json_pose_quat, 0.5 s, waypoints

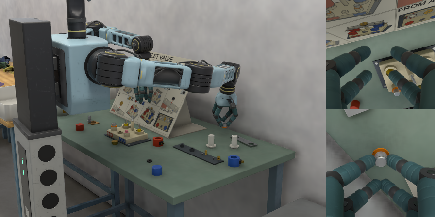R 615 -86 823, 8 23 -97, -94 34 0, 11, tips 19 -13 131, 19 14 131, -19 6 130, -19 -6 130. L 364 122 907, 0 0 -100, -17 -99 0, 24, tips 19 20 131, 19 -20 131, -19 -19 131, -19 19 131. Base. Camera -462 -1439 1354, 49 83 -27, 86 -51 -1
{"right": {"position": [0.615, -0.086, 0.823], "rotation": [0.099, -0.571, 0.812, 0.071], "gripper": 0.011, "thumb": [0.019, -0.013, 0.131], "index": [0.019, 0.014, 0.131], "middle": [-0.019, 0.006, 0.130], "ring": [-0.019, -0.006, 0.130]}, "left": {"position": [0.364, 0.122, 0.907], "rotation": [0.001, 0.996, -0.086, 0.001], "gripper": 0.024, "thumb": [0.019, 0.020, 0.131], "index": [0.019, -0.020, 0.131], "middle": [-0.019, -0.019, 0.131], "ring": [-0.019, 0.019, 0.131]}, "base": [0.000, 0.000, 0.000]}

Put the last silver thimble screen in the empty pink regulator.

{"right": {"position": [0.612, -0.085, 0.837], "rotation": [0.097, -0.578, 0.807, 0.073], "gripper": 0.000, "thumb": [0.019, -0.007, 0.129], "index": [0.019, 0.004, 0.128], "middle": [-0.019, -0.001, 0.127], "ring": [-0.019, 0.001, 0.127]}, "left": {"position": [0.364, 0.123, 0.907], "thumb": [0.019, 0.020, 0.132]}}
